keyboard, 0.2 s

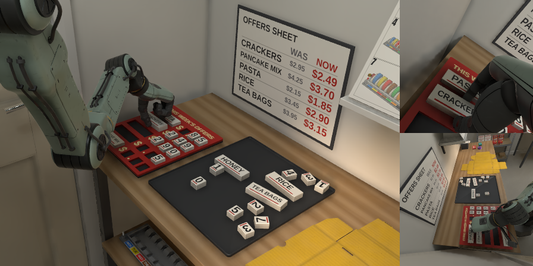R -126 740 1249, -3 100 8, 79 -3 62, 16, tips 20 32 149, 20 81 150, 8 53 78, -13 50 69. Camera 775, 1 53 85, 100 -2 0

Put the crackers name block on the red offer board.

> x15 thumb -1 -1 0 index 0 1 0
